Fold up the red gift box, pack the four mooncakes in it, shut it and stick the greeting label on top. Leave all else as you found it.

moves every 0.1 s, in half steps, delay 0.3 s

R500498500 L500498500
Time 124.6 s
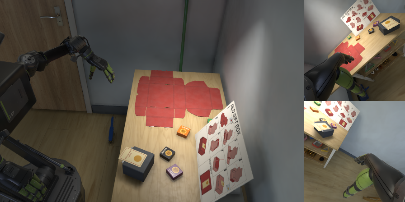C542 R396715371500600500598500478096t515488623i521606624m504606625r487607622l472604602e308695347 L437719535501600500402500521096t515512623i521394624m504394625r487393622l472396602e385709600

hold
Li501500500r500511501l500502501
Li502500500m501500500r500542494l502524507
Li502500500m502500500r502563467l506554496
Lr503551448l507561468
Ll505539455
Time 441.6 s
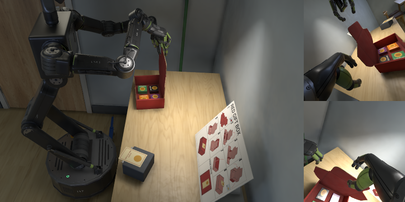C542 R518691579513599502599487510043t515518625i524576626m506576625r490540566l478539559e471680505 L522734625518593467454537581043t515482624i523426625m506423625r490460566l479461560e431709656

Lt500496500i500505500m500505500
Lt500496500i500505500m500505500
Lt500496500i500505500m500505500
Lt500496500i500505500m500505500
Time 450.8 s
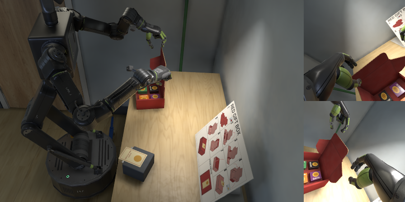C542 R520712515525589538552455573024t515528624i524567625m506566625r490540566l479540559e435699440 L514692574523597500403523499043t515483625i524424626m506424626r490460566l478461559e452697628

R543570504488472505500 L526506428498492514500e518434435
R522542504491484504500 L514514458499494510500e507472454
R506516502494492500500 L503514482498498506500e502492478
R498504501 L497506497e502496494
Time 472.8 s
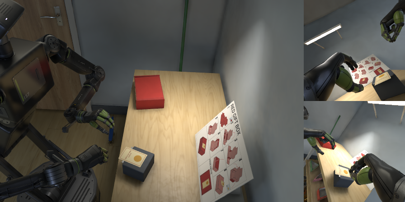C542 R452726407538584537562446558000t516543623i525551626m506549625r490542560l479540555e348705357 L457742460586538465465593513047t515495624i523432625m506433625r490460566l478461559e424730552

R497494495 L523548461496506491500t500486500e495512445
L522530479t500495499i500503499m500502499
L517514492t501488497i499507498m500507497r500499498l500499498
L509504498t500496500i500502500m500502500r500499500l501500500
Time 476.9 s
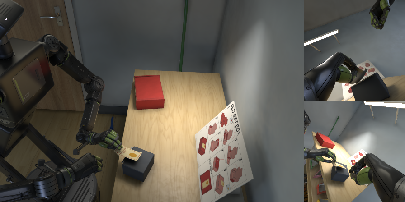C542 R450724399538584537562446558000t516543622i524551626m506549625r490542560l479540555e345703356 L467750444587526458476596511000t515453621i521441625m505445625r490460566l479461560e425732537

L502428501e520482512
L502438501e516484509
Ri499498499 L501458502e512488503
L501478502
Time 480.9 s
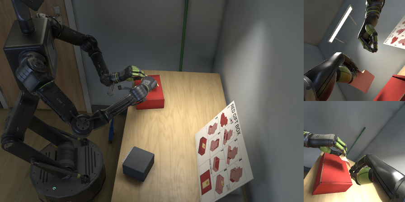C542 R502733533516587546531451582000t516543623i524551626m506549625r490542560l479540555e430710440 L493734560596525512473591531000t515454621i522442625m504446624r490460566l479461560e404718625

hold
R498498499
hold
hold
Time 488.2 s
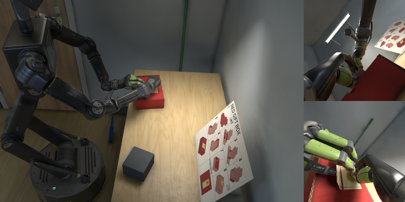C542 R508755563518588544533452581000t515549621i524552626m504548623r490542559l478541553e437718473 L490752561597525498477591535039t514471625i522417625m505417624r490460566l479461560e402721623

Rt502511495i495491496m501492497r500501498l500501498 L499496502495494524500t499503501
Rt501501499i497496498m502497499r500501498 L500492500493492531500t499503501
Rt500492502i499500500m502501501r500501498l500501498 L499488498492490535500
Rt499492501i501500500m501501501r500500499l501500500 L498490499491490539500i499500500e503484518
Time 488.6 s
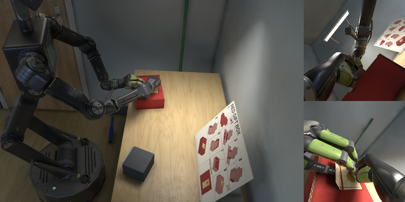C542 R508755563518588544533452581000t515552620i525548625m503548623r490543558l478541552e437718473 L490752562595530500471590534043t512474626i522416625m505416624r490460566l479461560e401721624

Rr500499502l501499502 L496492499491490539500m499499501e508480515
Rt498493502i500499500m500501502r500498503l501498503 L494492500492492535500
Rr500499503 L487490501491494531500
Rt497494502i500500501r500499502l500499502 L478488498492496521500
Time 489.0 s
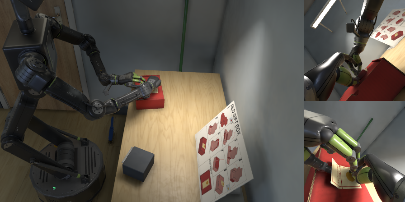C542 R509755563519588544533452581000t516549620i525550625m505548623r490543556l478542551e437718473 L489751562583555504446580525045t511477626i522416625m505416624r490460566l479461560e401719628

Rt497494501 L469482498491498510500
Rm500502502r500500501 L463472500491500502500
Rt497494501m499502502r500500501 L461464499491500495500e486494521
Rt497494501i501501500m499503502 L467466499493500494500
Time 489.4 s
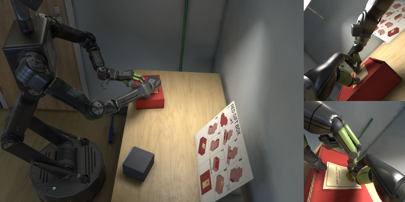C542 R509755563519588544533452581000t516548620i526550626m505548623r490541560l478540554e437718473 L484749561571571502430569517046t511477626i521416625m504415625r490460566l479461560e401716632

L478476498495502495500
L490488499
Rt497494501i501503501 L496496499
hold
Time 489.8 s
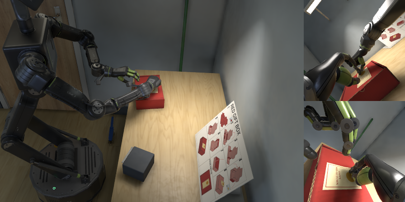C542 R508755563519588544533452581000t515547619i525549625m504547623r490541560l478540554e437718473 L478743561573569499432572514046t511477626i521416625m504415625r490460566l479461560e398715635

hold
hold
hold
L501500496
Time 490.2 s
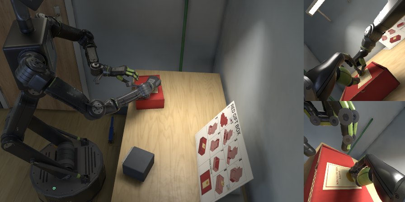C542 R508755563519588544533452581000t515545619i526551626m504548624r490541560l478540554e437718473 L477742561573568498433573514046t511477626i521416625m504415625r490460566l479461560e397715636

hold
Ri499499499m500502502
hold
hold
R497498497 L492492521
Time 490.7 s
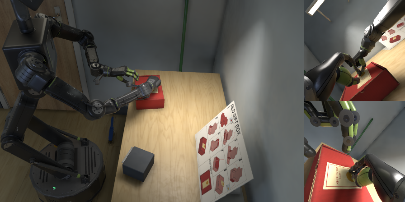C542 R508755563519588544533452581000t515544619i526551626m504549624r490541560l478540554e437718473 L477743560573568498433573514046t511477626i521416625m504415625r490460566l479461560e398715635

R497484497t499503500i499499500m500500501l501500501 L486484542
R488474499t501515495i498494497m500493496 L482480555
R476472497t503524490i496490495m499488493r500500498l500501499 L480476565e465464552
R464484494t504525489i495488494m500487492l500500498 L479472573e459456557
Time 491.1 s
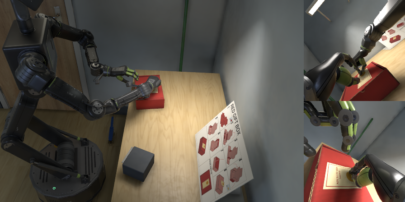C542 R508755562518588544533453582000t514542620i524548625m504549625r490541560l478540554e437718473 L477742562573568498433573514046t511477626i521416625m504415625r490460566l479461560e397715637

R458498494i495490495r500501497l500501498 L485472577e453454555
R468512495l500501498 L490474572e454458547
R484520498t503523488i496488494r500501498l500501498 L492478566e458460538
R494528498i500484492m495485490 L493480560e460462532
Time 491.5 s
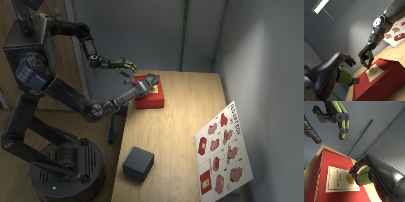C542 R503752562518588543534453582000t516547620i525546624m509550625r490541559l478541553e436718466 L473737578573568498433573514046t511477626i521416625m504415625r490460566l479461560e386705651

R498526499t505516493i502488495m496489494r499501498l500501498 L493478554e463464527
R497520497t504508496i504493497m497493496r499501498 L495484540
R497522495t503498500i503498500m499496499r500501498l500501498 L497492524
Rt502493502i502502501m504499500r500501499l500500499
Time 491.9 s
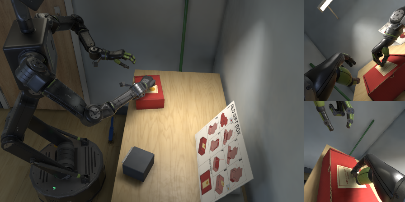C542 R500756562518588544534453581000t513547620i519550625m508551626r490543557l478542551e434720466 L471732593573568498433573514046t511477626i521416625m504415625r490460566l479461560e376696659

R497518495r500499502l501499502 L502498501
R497506497r500498504l501498504
R495490496t501501500i499498499m500496499r500498504l501498504
R486476498t503513495i498492497m500490495
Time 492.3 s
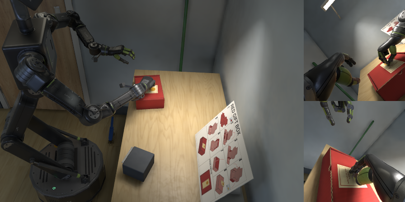C542 R500756562519588544533452581000t514546620i524550626m505552625r490544555l478543549e434720466 L470730598573568498433573514046t511477626i521416625m504415625r490460566l479461560e374694660

R476466497t505524488i496488494m499485491r500501500e505484474
R462478494t505524488i496488494r500501498l500501499
R458494493i495490494l500501498
R468512495i496489494r500501498
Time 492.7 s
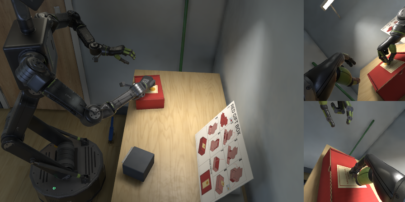C542 R499754562518588543534453582000t514546621i524547625m505551625r490541559l478540553e434719464 L471730598573568498433573514046t511477626i521416625m504415625r490460566l479461560e374694661

R484524498i499485493m496485491
R494526498t505523489i499485493m496484490l500501499
R498522499t505519490i500487494m496486491r500501498l500501498
Rt504511495i502492497m497490495
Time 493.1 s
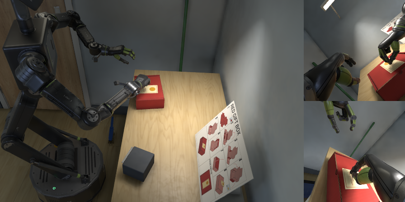C542 R491754561518588543534453582000t513548620i520550625m508552626r490543557l478541552e432720459 L470730598573568498433573514046t511477626i521416625m504415625r490460566l479461560e374694661

R497504497t503502498i503497499m497495497r499501498l500501498
R498488499t501493501i503501501m497498500r499501498
R501466496i502502501r500499501l501499501
R500440492r500498503l501498503
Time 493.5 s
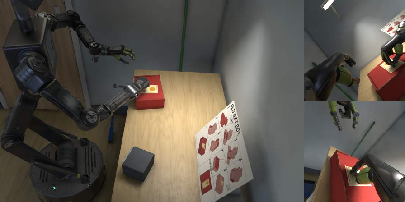C542 R491756561518588544533452581000t513549620i522549625m508553626r490544555l478542550e431721460 L470730598573568498433573514046t511477626i521416625m504415625r490460566l479461560e374694660

R499430487r500498504l501498504
R500432485i499500500r500499504l501499503
R499446489t501510497i498494498m500494497l501499503
R500470494t502521490i496488494m499489493r500500501l501500501
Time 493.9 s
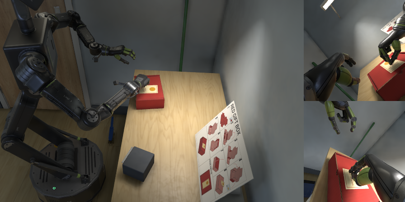C542 R491750560518588543534453582000t514544621i525551626m505551626r490543556l478542550e433718458 L471730598573568498433573514046t511477626i521416625m504415625r490460566l479461560e374694660

R499490498t503522489i496488494m500488492r500501498l500501498
Rt502512494i497494497m501494496l500501498
Rt500496501i499502501m502502501r500501497l500501498
Rt498488505i500505503m502506504r500501498l500501498
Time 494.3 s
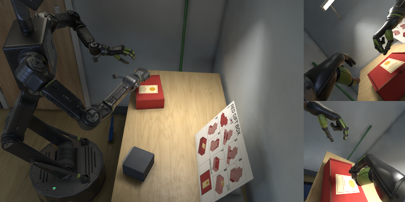C542 R492739558518588543534453582000t514550619i525546624m502547624r490542560l479540554e435715455 L470730598573568498433573514046t511477626i521416625m504415625r490460566l479461560e374694661

Rr500500499l500501499
Rt497489504i500502501m501505503r500499501l501500501
R499500498i500501500r500499502l501499503 L497496497
Rt497489503i501501501r500499503
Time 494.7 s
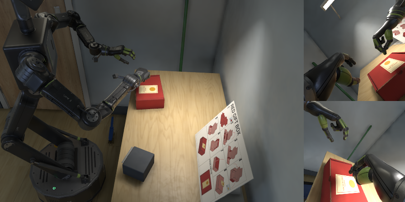C542 R492739558518588543534453582000t516553617i525548625m505546623r490543557l478542551e434715455 L471730598573568498433573514046t511477626i521416625m504415625r490460566l479461560e374694661

Rt496489503m500505503l500499502
Rt496489503i501502501
Rt495489503
R494492486t495486503i502506502m499509504r500499501l501500501 L498498499t504514498i502500501m502501500
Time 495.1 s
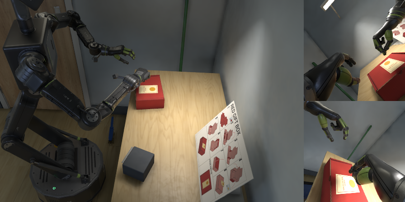C542 R492739558518588543534453582000t516552617i525549625m505546624r490542559l479541553e434715455 L470730598573568498433573514046t511477626i521416625m504415625r490460566l479461560e374694661

R485482465t495475504i504517503m499519505r500500502l501499502 L496496501
R478476444t495464504i505531503m500536505r500500502l500499504 L494494500
R474470430t498468502i501529502m501533501r500500502l500499504 L492494500
R472466423t500478501i498523500r500500502l500500503 L493494502
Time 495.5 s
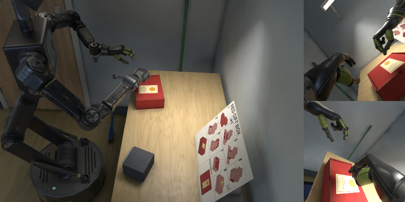C542 R491738556518588543534453582000t516547617i527553626m505547625r490541560l479540555e433714451 L470730598573568498433573514052t513483626i522416625m505416625r490460566l479461560e374694661

R471468425t502490501i497513498m501509498r500500502e472466428 L493492502
R471468425i498506499r500500502 L493492502
R471466425500498500500t501500501i499506498m500500499 L493494502
R471466425t501500501m500499499r500499501 L493494504
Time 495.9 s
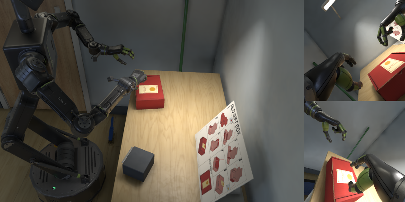C542 R486733543518588543534453582054t512511621i528579629m505583628r490541563l478539559e429711440 L469729598573568498433573514059t515491624i523416626m506416625r490460566l479461560e373693661

R472468428i499502498r500499501 L493494504
R476472437t501501501i499498498r500499501 L493494502
R482480453i499497499
R489488472t501501501i499498499m501500499r500500501 L498496501
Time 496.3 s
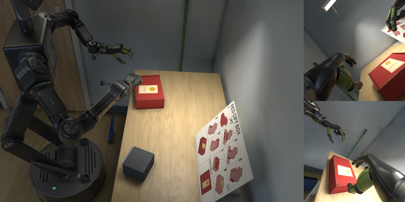C542 R480726527518588543533453582062t513508623i526587628m506585626r490541565l479539559e421702425 L468728599573568498433573514059t515491624i523416626m506416625r490460566l479461560e371692662

R494494490t501501501 L498498501
hold
R498498501
hold
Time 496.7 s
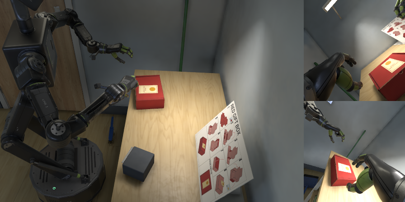C542 R476722516518588544533453582060t514509624i524584626m506584625r490540566l479539559e414696417 L467727600573568498433573514059t515491624i523416626m506416625r490460566l479461560e370692662

hold
hold
hold
hold
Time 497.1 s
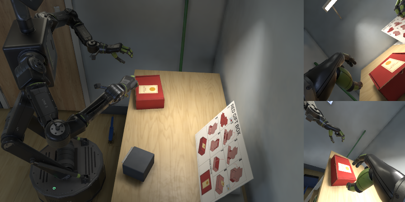C542 R476722516517588544533453582059t515510624i524584625m507584625r490540566l479539559e414696417 L467728600573568498433573514059t515491624i523416626m506416625r490460566l479461560e370692662

hold
hold
hold
hold
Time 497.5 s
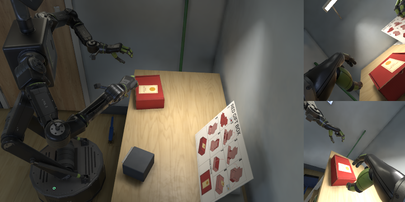C542 R476722516517588544533453582059t515510624i524584625m507584625r490540566l479539559e414696417 L467728600573568498433573514059t515491624i523416626m506416625r490460566l479461560e370692662

hold
hold
hold
hold
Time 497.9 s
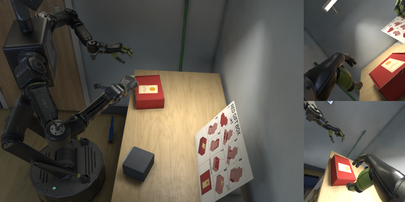C542 R476722516517588544533453582059t515510624i524584625m507584625r490540566l479539559e414696417 L467728600573568498433573514059t515491624i523416626m506416625r490460566l479461560e370692662

done
